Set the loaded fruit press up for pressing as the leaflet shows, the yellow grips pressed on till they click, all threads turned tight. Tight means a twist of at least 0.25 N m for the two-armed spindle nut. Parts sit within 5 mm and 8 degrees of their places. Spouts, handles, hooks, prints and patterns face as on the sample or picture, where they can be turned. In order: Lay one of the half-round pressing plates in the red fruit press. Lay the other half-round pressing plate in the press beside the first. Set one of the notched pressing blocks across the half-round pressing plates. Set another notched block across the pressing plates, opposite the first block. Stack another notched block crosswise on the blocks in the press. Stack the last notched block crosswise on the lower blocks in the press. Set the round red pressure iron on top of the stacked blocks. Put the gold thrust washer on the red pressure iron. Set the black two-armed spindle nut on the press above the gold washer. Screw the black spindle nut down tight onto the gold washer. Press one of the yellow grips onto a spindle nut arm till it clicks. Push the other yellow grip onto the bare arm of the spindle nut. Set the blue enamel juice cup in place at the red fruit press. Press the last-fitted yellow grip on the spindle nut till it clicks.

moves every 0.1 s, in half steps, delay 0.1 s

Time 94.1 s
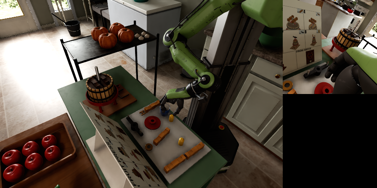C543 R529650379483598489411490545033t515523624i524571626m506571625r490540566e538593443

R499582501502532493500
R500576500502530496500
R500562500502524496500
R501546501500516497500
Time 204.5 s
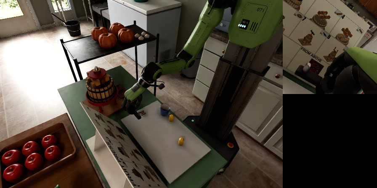C543 R484662399482598492417481448031t515523624i524568625m507569625r490543556e562634469

R470444585485502532500
R468444587485498532500
R466442586487492529500
R465442582488486527500
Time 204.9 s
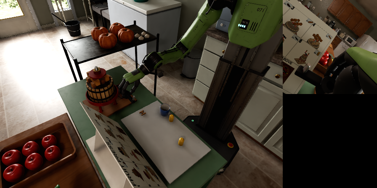C543 R477650416460590482424457452031t515523624i524568625m507569625r490543556e560631494

R467444575490480521500t506541482
R466450569493476515500
R464456566497474506500
R460460562500472502500
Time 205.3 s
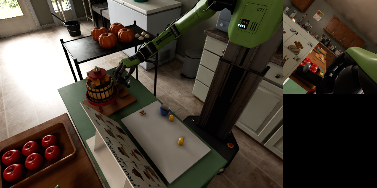C543 R470639432450581470438442447031t516523624i524568625m507569625r490543556e550611521

R456462562506472495500
R452462565509474491500
R450458565513476487500
R448456567517480484500
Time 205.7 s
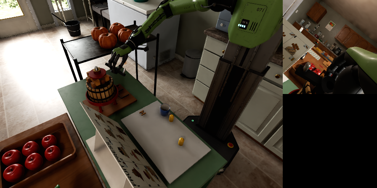C543 R461632445459583463449445434031t516523624i524568625m507569625r490543556e537581532

R446450567519482484500
R446448567521484484500
R448446567522486482500
R454444567524488482500
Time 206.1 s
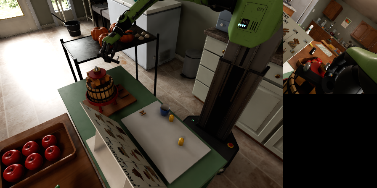C543 R450623460474592469453460421031t516523624i524568625m507569625r490543556e527555527

R458442568524490482500
R466444567525490484500
R476446565525490484500
R483448558525492486500
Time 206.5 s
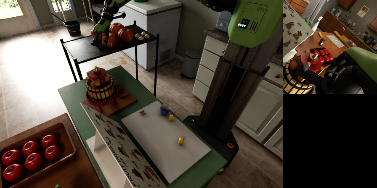C543 R442612474489598484456480412031t516523624i524568625m507569625r490543556e521541516

R490456545521494488500e482490454
R497466532515494491500
R500482518
hold
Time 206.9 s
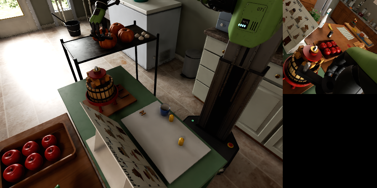C543 R440604485499600497460497408031t516523624i524568625m507569625r490543556e517538508

R502498502
hold
hold
hold
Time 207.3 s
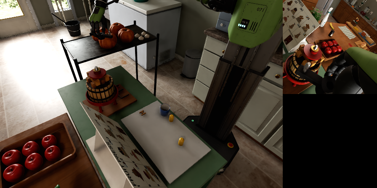C543 R440603486499600498460498408031t516523624i524568625m507569625r490543556e517537507

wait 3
R502502500e500506498
R502514500e500518498
R502530500e500532498
R502538500e500540498
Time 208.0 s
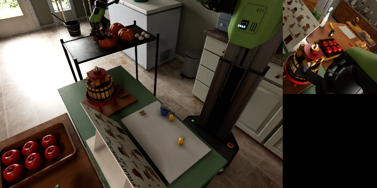C543 R440604486499600498460498408031t516523624i524568625m507569625r490543556e517539507

R500534500e500540498
R502518500e500528498
R502502498500500500500
hold
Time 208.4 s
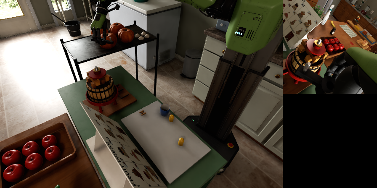C543 R440612486500600498460498408031t516523624i524568625m507569625r490543556e517547507

hold
hold
hold
B500500506
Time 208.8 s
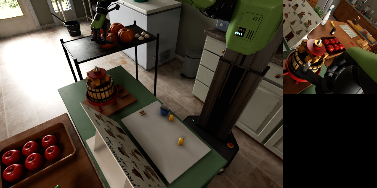C543 R440611486500600498460498408031t516523624i524568625m507569625r490543556e517546507

R502496500 B500500520
R502494496 B500500539
B500500554
R500496490 B500500562
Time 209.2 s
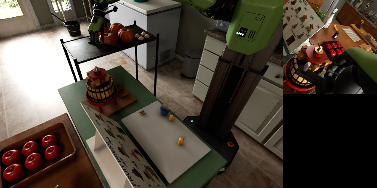C543 R439611472500600498467498406031t516523624i524568625m507569625r490543556e514546501

B500500561
B500500552
B500500536
R501496506 B500500517
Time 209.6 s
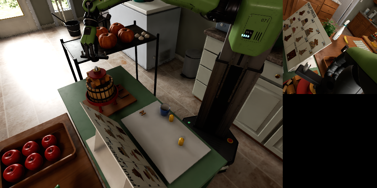C543 R438611438500600499483499401031t516523624i525568625m507569625r490543556e508546479

hold
R501496506
R501496504
R502496500
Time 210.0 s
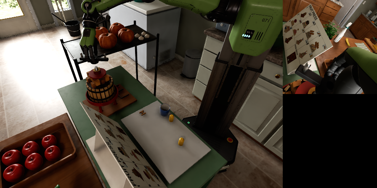C543 R439611436500600498485498401031t516523624i525568625m507569625r490543556e507546475

hold
hold
hold
R502508498502504500500
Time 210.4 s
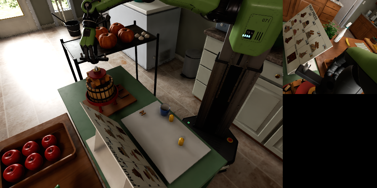C543 R439611436500600498485498401031t516523624i525568625m507569625r490543556e507546476

R503518494502506500500e498504498
R503522494502504500500
R500520498502504500500
R500508500
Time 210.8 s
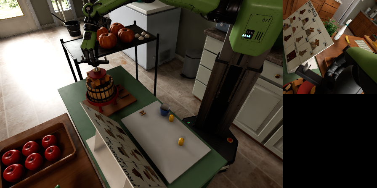C543 R439616435500600500482500402031t516523624i525568625m507569625r490543556e507547476

hold
hold
hold
hold
hold
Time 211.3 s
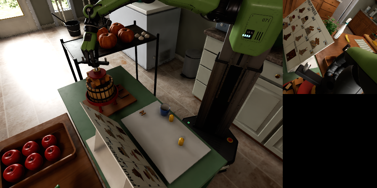C543 R439617435500600500481500402031t516523624i525568625m507569625r490543556e507547476

hold
R500494498
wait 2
R502496500
hold
R500498500502498500500
R499502496508498501500
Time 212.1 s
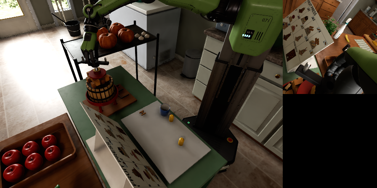C543 R439616435500600500481500402031t516523624i525568625m507569625r490543556e507547476

R499506494510498502500
R501508496
R500508498502500502500
R502508502
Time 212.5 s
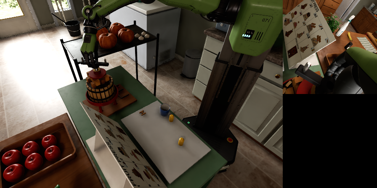C543 R438618435499600505482505402031t516523624i525568625m507569625r490543556e507547473

R502508502
R500510500502502500500
R498498498500500500500
hold
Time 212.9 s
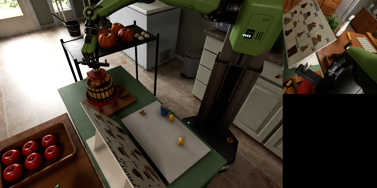C543 R439619435498600505481504402031t517522624i524567625m507568625r490543556e507547473

hold
hold
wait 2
R498498500502502500500
R496494499
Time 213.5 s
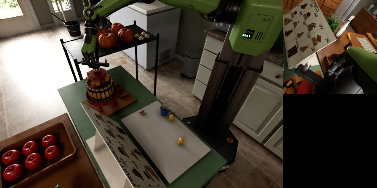C543 R439619435498600504482504402031t517522624i524567625m507568625r490543556e507547474

R496492497
R496492497500500502500
R497494495
R497498495499502504500
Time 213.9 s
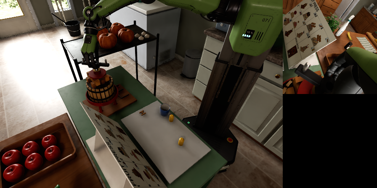C543 R439619435499600504482504402031t517522624i525567625m507568625r490543556e507547474

R497500495
R496502497m499482492
R496504497502500502500
R498500498500500500500
R496498497
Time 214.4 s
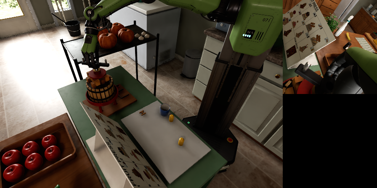C543 R439619435497600503481503402031t517521624i525567625m507568625r490543556e507547474

R496500497
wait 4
R497498495502500502500
R495494495t502542482
hold
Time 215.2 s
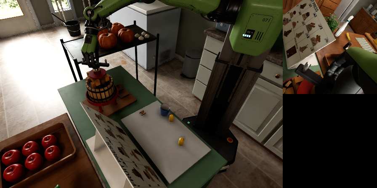C543 R439619435498600503481503402031t518521624i525567625m507568625r490543556e507547474

R495494495499498504500
R497496495
R497500495
R497502495
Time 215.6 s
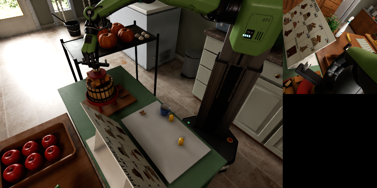C543 R439619435497600503482502402031t518521624i525567625m507567625r490543556e507547474

R497504495
R495506495502500502500
hold
R496500497500500500500
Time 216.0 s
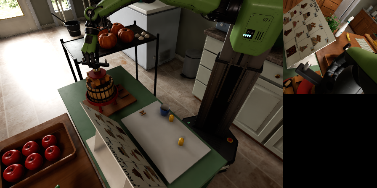C543 R439619435496600503482503402031t518521624i525567625m507567625r490543556e507547474

Rt501543483m499483493
hold
hold
hold
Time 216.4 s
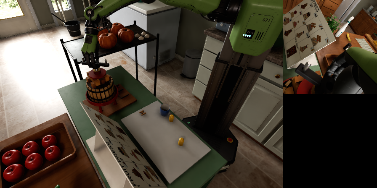C543 R439619435496600503482502402031t518521624i525567625m507567625r490543556e507547474

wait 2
R495498495
R495496495
R495496495500498502500t500543483i497481494
R495496495499498504500
R495500495
R495502495
R495504495502500502500
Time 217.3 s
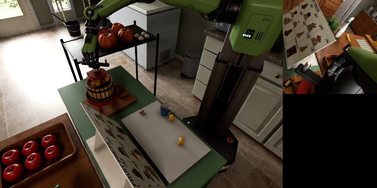C543 R438619435496600503483502401031t518521625i525567625m507567625r490543556e507547474

R495506495
hold
R494506497
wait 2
R496502497500500500500
hold
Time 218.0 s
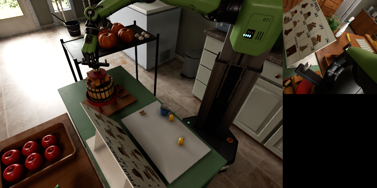C543 R439619435495600503483503401031t517521625i525567625m507567625r490543556e507547474

hold
hold
R494504497t499536488i497486496m499487495
Rt499514497i499494498m499495498
Rt500499500i500501500m500501500
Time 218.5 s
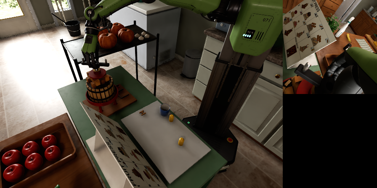C543 R439619435495600503483502401031t517521625i525567625m508567625r490543556e507547474

Rt500498500i500502500m500502500
Rt500498499i500503500m500503500
Rt499498499i500504500m500505500
Rt499493499i500511500m500511500r500499504
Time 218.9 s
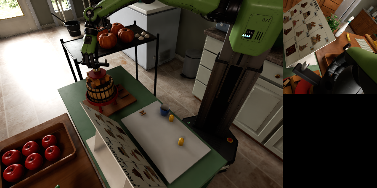C543 R438619435495600503483503402038t517516624i525569625m507570625r490543556e507547474

Rt498485499i499518500m500518500r500498506
Rt498481500i499524500m499524500r500498508
Rt499479499i499523500m499526500
Rt500484499i499516500r500500504
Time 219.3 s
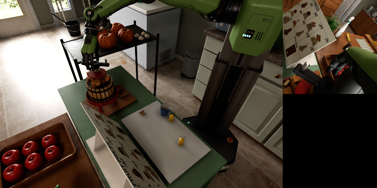C543 R438619434495600503483503401077t515500624i524592626m507592625r490540563e507547474

Rt500491499i499508499m500510500r500500502
Ri500504499m500503500
hold
hold
R498490498500498500500
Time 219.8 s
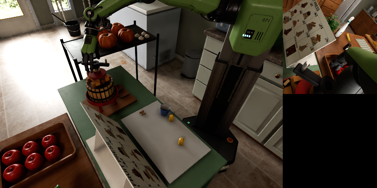C543 R438619435495600503483502401096t515487623i524606624m507606625r490540566e507547474

R498476498500496500500
R492462501496498501500
R485458504491502505500
R476474508487512508500
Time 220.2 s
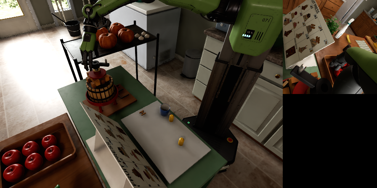C543 R437615434494600502485501401096t515487623i524606624m507606625r490540566e507546474

R468494513484522512500
R468506513482524513500
R472508510484520514500
R481506507488514510500
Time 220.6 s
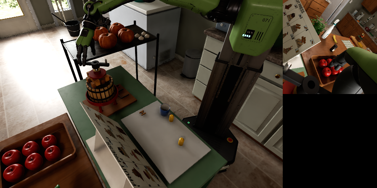C543 R431612436487599493473489404096t515487623i524606624m507606625r490540566e508547480

R489504504493510505500
R494504501495506503500
R494504501495506503500
R493504503495506503500
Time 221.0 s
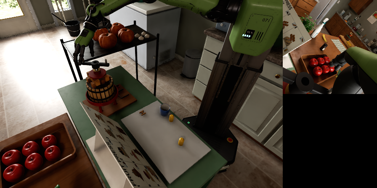C543 R428613437481597488466482408096t515487623i524606624m507606625r490540566e509549484

R495502503497506504500
hold
R500500500
R498502500498502502500
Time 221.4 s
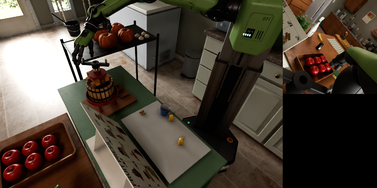C543 R426614437478597487463479410096t515487623i524606624m507606625r490540566e509549486

R494502501496504501500
R493504503496504501500
R493504503495506503500
R494502501495506505500
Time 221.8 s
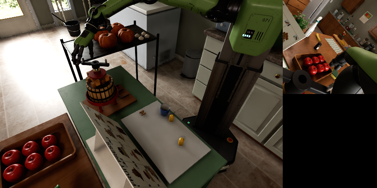C543 R426614438477596485461477411096t515487623i524606624m507606625r490540566e509551487

R493504503493508505500
R493504505493508505500
R491506505493508505500
R489506504493510505500
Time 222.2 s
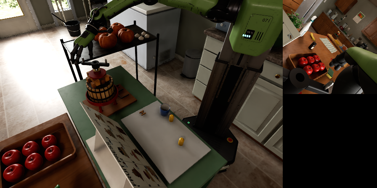C543 R424615438473595482457472414096t515487623i524606624m507606625r490540566e510553489

R489508504493512507500
R489508506492514509500
R489508506492514509500
R487510506491516509500
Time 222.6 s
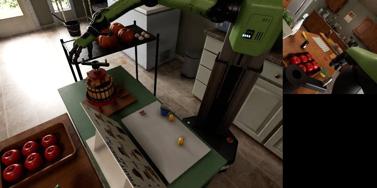C543 R421617439467592480452465420096t515487623i524606624m507606625r490540566e511556493

R487512508488518510500
R482516511488524512500
R480516513490530515500
R479518515490534515500
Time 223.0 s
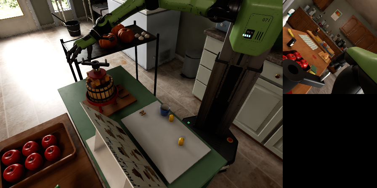C543 R418619441457588478444456430096t515487623i524606624m507606625r490540566e512562498

R481518515492536515500
R485520518494536511500
R489518518494534509500
R495516515495530505500
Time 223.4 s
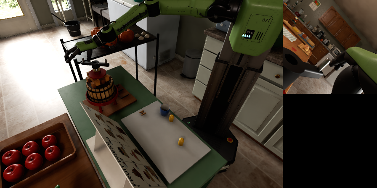C543 R413623445445582486433446448096t515487623i524606624m507606625r490540566e515572501

R501514508497524504500
R501506504500514502500
hold
hold
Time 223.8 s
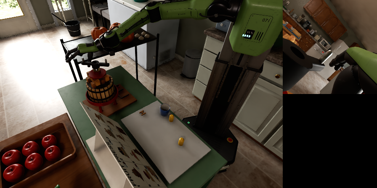C543 R413625447441580494427443462096t515487623i524606624m507606625r490540566e516579502

hold
R500498500
R500488500e500488500
R500474500e500474500
R502458500e498456500
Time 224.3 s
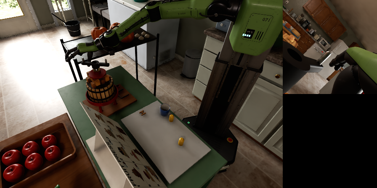C543 R412624448440580494427443462096t515487623i524606624m507606625r490540566e516578502

R502448500e498442500
R502444498e496438499
R502452498e498450500
R502454500e500452500
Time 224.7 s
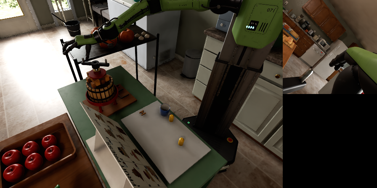C543 R413613448441580494427443462096t515487623i524606624m507606625r490540566e516568502

R500454500e500452500
R500454500e500454500
R502456500e500456500
R502454500e500454500
